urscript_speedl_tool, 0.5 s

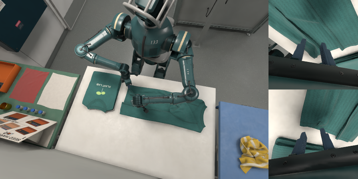R -112 996 419, 3 98 -17, 36 -17 -92, 36. L -15 961 272, 5 96 27, -92 15 -36, 38. Base. Camera 1886, -6 93 35, 100 6 0

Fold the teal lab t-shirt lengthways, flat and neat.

speedl(in_tool([0.010, -0.020, 0.024, -0.06, 0.01, -0.69]), a=5) # right
rq_move(171) # right
speedl(in_tool([-0.041, 0.055, 0.027, 0.08, -0.15, 0.45]), a=5) # left
rq_move(167) # left
set_base([0.000, 0.000, 0.000])
